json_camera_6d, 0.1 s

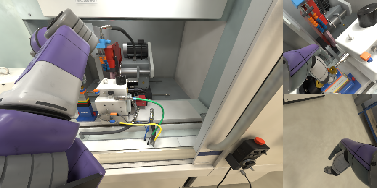R 331 838 197, -32 93 16, 90 25 34, 13, tips 14 27 125, 15 67 125, 6 44 74, -10 40 66. L -393 -66 603, 0 86 52, -20 51 -84, 39, tips 15 -20 124, 24 -73 125, 6 -74 125, -10 -40 66. Base. Head 37 31. Camera 1457, 0 -85 -52
{"right": {"position": [0.331, 0.838, 0.197], "rotation": [-0.282, -0.250, 0.926, 0.905, 0.252, 0.344], "gripper": 0.013, "thumb": [0.014, 0.027, 0.125], "index": [0.015, 0.067, 0.125], "middle": [0.006, 0.044, 0.074], "ring": [-0.010, 0.040, 0.066]}, "left": {"position": [-0.393, -0.066, 0.603], "rotation": [0.980, 0.106, -0.166, -0.197, 0.507, -0.839], "gripper": 0.039, "thumb": [0.015, -0.020, 0.124], "index": [0.024, -0.073, 0.125], "middle": [0.006, -0.074, 0.125], "ring": [-0.010, -0.040, 0.066]}, "base": [0.000, 0.000, 0.000], "head": [0.649, 0.549]}

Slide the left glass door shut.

{"right": {"position": [0.331, 0.839, 0.197], "rotation": [-0.283, -0.250, 0.926, 0.904, 0.253, 0.344], "gripper": 0.013, "thumb": [0.015, 0.028, 0.124], "index": [0.015, 0.067, 0.125], "middle": [0.006, 0.043, 0.074], "ring": [-0.010, 0.040, 0.066]}, "left": {"position": [-0.394, -0.073, 0.582], "rotation": [0.999, 0.029, -0.041, -0.050, 0.516, -0.855], "gripper": 0.039, "thumb": [0.015, -0.020, 0.124], "index": [0.024, -0.073, 0.125], "middle": [0.006, -0.074, 0.125], "ring": [-0.010, -0.040, 0.065]}, "base": [0.000, 0.000, 0.000], "head": [0.649, 0.549]}
